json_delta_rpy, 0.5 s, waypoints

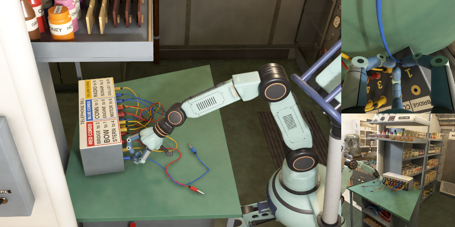R 625 5 42, 66 10 -74, 56 59 58, 15, tips 0 -14 131, 17 10 133, -13 3 130. Base. Camera 534 1001 1112, -4 -76 -65, -100 4 2

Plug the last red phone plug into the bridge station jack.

{"arm": {"position": {"x": -25.4, "y": -3.5, "z": 56.0}, "rotation": {"roll": -2.0, "pitch": 13.9, "yaw": 0.2}, "grip": 0.12, "thumb": {"thumb_x": 0.0, "thumb_y": -2.4, "thumb_z": 1.4}, "index": {"index_x": -1.8, "index_y": -1.1, "index_z": 0.0}, "middle": {"middle_x": -1.4, "middle_y": 4.9, "middle_z": 2.4}}}
